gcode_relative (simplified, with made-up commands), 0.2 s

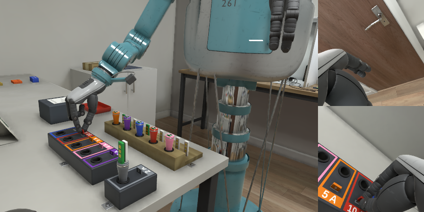R 458 -356 64, 7 -3 -100, 85 -53 8, 0, tips 16 39 124, 17 53 126, 6 45 63. L 464 92 310, 0 0 -100, -100 0 0, 96, tips 15 12 123, 21 -106 124, 4 -106 125. Base. Camera 947 70 313, -89 -36 -28, -39 92 4

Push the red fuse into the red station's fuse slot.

T1 G91 G1 X0.1 Y0.0 Z-2.1
